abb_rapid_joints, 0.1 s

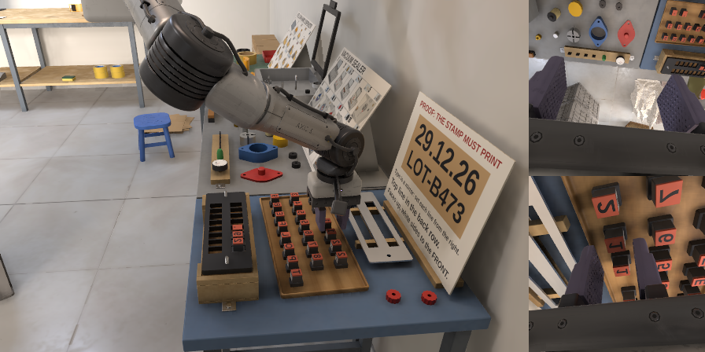R joints 42 61 -79 89 66 -59 117, 431 -422 52, 0 0 -100, -100 -9 0, 33. L joints 97 8 -82 97 98 -98 90, 444 -63 483, 0 0 -100, 0 -100 0, 94. Torso joints 416. Base. Camera 274 -1141 546, 3 88 -48, 100 -3 0
T_ROB_R: MoveAbsJ [42.3,60.6,-79.0,88.8,65.9,-59.2,117.4], vmax, fine, tool0;
T_ROB_R: g_MoveTo 33.0;
T_ROB_L: MoveAbsJ [97.1,8.4,-81.9,97.0,98.2,-98.1,89.7], vmax, fine, tool0;
T_ROB_L: g_MoveTo 94.0;
Set_torso [416.3];
Set_base [0.0,0.0,0.0];

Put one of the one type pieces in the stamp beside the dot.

T_ROB_R: MoveAbsJ [41.2,59.4,-79.1,86.8,65.4,-57.9,117.0], vmax, fine, tool0;
Set_base [0.0,0.1,0.0];
